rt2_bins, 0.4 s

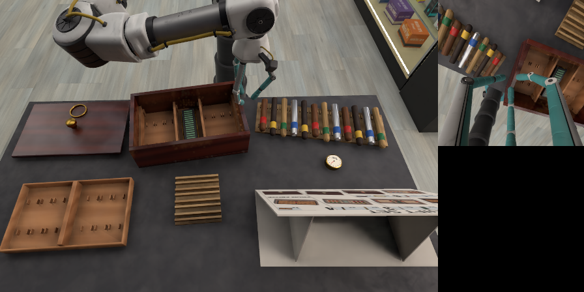R 382 -215 990, -1 0 -100, -57 -82 1, 29, tips 0 -21 199, 18 10 200, -18 10 200. Base. Camera 775 -543 1541, -45 27 -85, 54 84 -2

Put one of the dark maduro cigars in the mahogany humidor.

0 149 178 96 130 127 112 211 128 128 128 129 129 128 127 128 128 128 128 128
